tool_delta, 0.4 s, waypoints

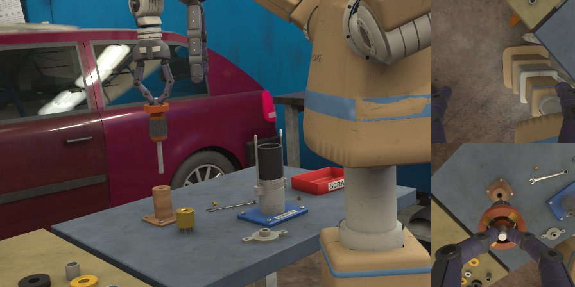R -162 140 1356, 1 100 -1, 100 -1 -1, 6, tips 0 -13 145, 0 10 146. L -26 44 777, 0 100 0, 3 0 100, 126, tips 0 75 146, 0 -74 147. Base. Camera 470, -1 19 98, 100 7 0

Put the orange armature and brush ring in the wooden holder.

R512487518501500500494t500523488i500466478 L499500500500500500500 B500500500
